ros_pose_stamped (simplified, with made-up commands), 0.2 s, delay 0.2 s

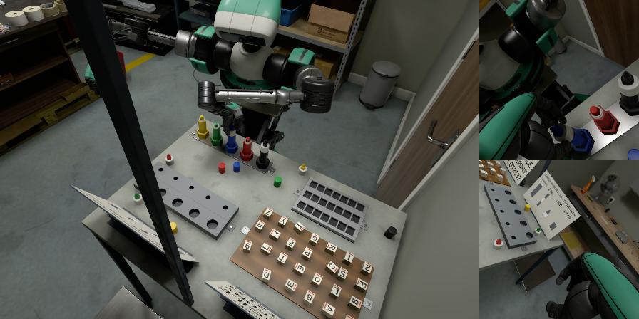R 549 -309 1062, 0 0 -100, 90 43 0, 17, tips 15 24 124, 15 69 125, 6 43 74, -10 40 66, -22 39 60. L 416 74 968, 1 0 -100, 98 -19 1, 24, tips 14 -27 124, 24 -66 125, 6 -66 125, -10 -43 56, -22 -42 51. Base. Camera 1084 399 1639, -61 -26 -75, -43 90 3
right_pose: {position: {x: 0.5488, y: -0.3087, z: 1.0621}, orientation: {x: -0.535, y: -0.845, z: -0.002, w: 0.000}}
right_gripper: {position: 0.0168}
right_thumb: {thumb_x: 0.0151, thumb_y: 0.0245, thumb_z: 0.1245}
right_index: {index_x: 0.0155, index_y: 0.0692, index_z: 0.1254}
right_middle: {middle_x: 0.0061, middle_y: 0.0435, middle_z: 0.0743}
right_ring: {ring_x: -0.0102, ring_y: 0.0401, ring_z: 0.0658}
right_little: {little_x: -0.0217, little_y: 0.0387, little_z: 0.0597}
left_pose: {position: {x: 0.4164, y: 0.0741, z: 0.9677}, orientation: {x: 0.770, y: 0.638, z: 0.002, w: 0.002}}
left_gripper: {position: 0.0244}
left_thumb: {thumb_x: 0.0143, thumb_y: -0.0267, thumb_z: 0.1244}
left_index: {index_x: 0.0241, index_y: -0.0662, index_z: 0.1254}
left_middle: {middle_x: 0.0059, middle_y: -0.0659, middle_z: 0.1255}
left_ring: {ring_x: -0.0101, ring_y: -0.0428, ring_z: 0.0556}
left_little: {little_x: -0.0219, little_y: -0.0419, little_z: 0.0511}
base: {forward: 0.0000, left: 0.0000, turn_left: 0.000}

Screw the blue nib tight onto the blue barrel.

right_pose: {position: {x: 0.5488, y: -0.3082, z: 1.0622}, orientation: {x: -0.535, y: -0.845, z: -0.002, w: 0.000}}
right_gripper: {position: 0.0170}
right_thumb: {thumb_x: 0.0152, thumb_y: 0.0242, thumb_z: 0.1245}
right_index: {index_x: 0.0154, index_y: 0.0690, index_z: 0.1253}
right_middle: {middle_x: 0.0064, middle_y: 0.0436, middle_z: 0.0746}
right_ring: {ring_x: -0.0103, ring_y: 0.0403, ring_z: 0.0654}
right_little: {little_x: -0.0214, little_y: 0.0387, little_z: 0.0597}
left_pose: {position: {x: 0.4170, y: 0.0748, z: 0.9674}, orientation: {x: 0.465, y: 0.885, z: 0.001, w: 0.002}}
left_gripper: {position: 0.0367}
left_thumb: {thumb_x: 0.0152, thumb_y: -0.0202, thumb_z: 0.1244}
left_index: {index_x: 0.0240, index_y: -0.0720, index_z: 0.1254}
left_middle: {middle_x: 0.0059, middle_y: -0.0726, middle_z: 0.1255}
left_ring: {ring_x: -0.0101, ring_y: -0.0407, ring_z: 0.0618}
left_little: {little_x: -0.0209, little_y: -0.0399, little_z: 0.0561}
base: {forward: 0.0000, left: 0.0002, turn_left: 0.000}
